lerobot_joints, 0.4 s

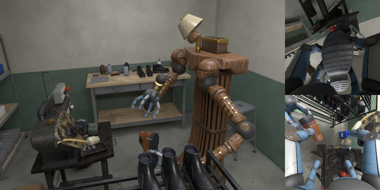R joints -13 47 -43 122 10 -115 108, 586 232 1149, 63 35 -69, 66 -71 24, 154, tips 0 -89 179, 86 0 179, 0 85 179, -85 0 178. L joints 97 69 -126 95 -1 47 -18, 577 389 865, 59 -80 -7, 73 57 -38, 96, tips 0 77 178, 39 -7 178, 2 -38 178, -75 12 178. Torso joints 325. Base. Camera 986 1610 1823, -26 -90 -36, -96 29 -4
{"right_j1.pos": -13.4, "right_j2.pos": 47.4, "right_j3.pos": -43.3, "right_j4.pos": 121.8, "right_j5.pos": 10.3, "right_j6.pos": -114.6, "right_j7.pos": 107.9, "right_grip.pos": 79, "right_thumb_x.pos": 0.0, "right_thumb_y.pos": -88.9, "right_thumb_z.pos": 179.2, "right_index_x.pos": 85.6, "right_index_y.pos": 0.3, "right_index_z.pos": 179.3, "right_middle_x.pos": 0.1, "right_middle_y.pos": 84.9, "right_middle_z.pos": 179.0, "right_ring_x.pos": -85.3, "right_ring_y.pos": 0.1, "right_ring_z.pos": 178.5, "left_j1.pos": 96.7, "left_j2.pos": 69.4, "left_j3.pos": -126.2, "left_j4.pos": 94.6, "left_j5.pos": -0.8, "left_j6.pos": 47.1, "left_j7.pos": -18.4, "left_grip.pos": 49, "left_thumb_x.pos": 0.0, "left_thumb_y.pos": 77.4, "left_thumb_z.pos": 177.9, "left_index_x.pos": 38.9, "left_index_y.pos": -7.4, "left_index_z.pos": 177.8, "left_middle_x.pos": 2.1, "left_middle_y.pos": -38.1, "left_middle_z.pos": 178.4, "left_ring_x.pos": -74.8, "left_ring_y.pos": 11.6, "left_ring_z.pos": 178.4, "t1.pos": 324.8, "forward.pos": 0.0, "left.pos": 0.0, "turn_left.pos": 0.0}

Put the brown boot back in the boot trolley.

{"right_j1.pos": -16.1, "right_j2.pos": 45.2, "right_j3.pos": -35.8, "right_j4.pos": 118.5, "right_j5.pos": 11.6, "right_j6.pos": -114.1, "right_j7.pos": 118.0, "right_grip.pos": 78, "right_thumb_x.pos": 0.0, "right_thumb_y.pos": -85.7, "right_thumb_z.pos": 179.3, "right_index_x.pos": 85.7, "right_index_y.pos": 0.2, "right_index_z.pos": 178.3, "right_middle_x.pos": -0.1, "right_middle_y.pos": 85.8, "right_middle_z.pos": 179.0, "right_ring_x.pos": -85.5, "right_ring_y.pos": 0.1, "right_ring_z.pos": 179.6, "left_j1.pos": 94.9, "left_j2.pos": 67.2, "left_j3.pos": -122.4, "left_j4.pos": 94.3, "left_j5.pos": -2.0, "left_j6.pos": 43.1, "left_j7.pos": -21.5, "left_grip.pos": 41, "left_thumb_x.pos": 2.0, "left_thumb_y.pos": 42.5, "left_thumb_z.pos": 172.8, "left_index_x.pos": -0.2, "left_index_y.pos": 20.2, "left_index_z.pos": 153.6, "left_middle_x.pos": -19.1, "left_middle_y.pos": 4.7, "left_middle_z.pos": 150.4, "left_ring_x.pos": -35.5, "left_ring_y.pos": -23.5, "left_ring_z.pos": 169.3, "t1.pos": 325.0, "forward.pos": 0.1, "left.pos": 0.0, "turn_left.pos": 0.0}
